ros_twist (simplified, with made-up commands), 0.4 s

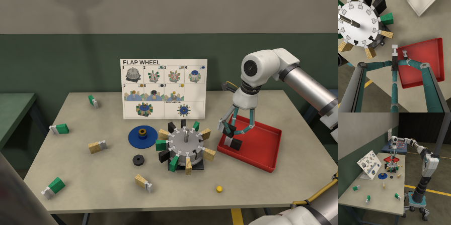R 503 -365 159, 2 3 -100, 25 -97 -3, 16, tips 0 -14 198, 13 8 199, -11 7 198. Base. Camera -2 -86 752, 72 -4 -69, -5 -100 1

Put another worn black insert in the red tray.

twist: {linear: {x: 0.124, y: -0.154, z: -0.095}, angular: {x: 0.02, y: 0.00, z: 0.37}}
gripper: {position: 0.001}
thumb: {thumb_x: 0.000, thumb_y: 0.006, thumb_z: -0.002}
index: {index_x: -0.007, index_y: -0.004, index_z: -0.004}
middle: {middle_x: 0.005, middle_y: -0.005, middle_z: -0.003}
cmd_vel: {linear: {x: 0.000, y: 0.000}, angular: {z: 0.000}}
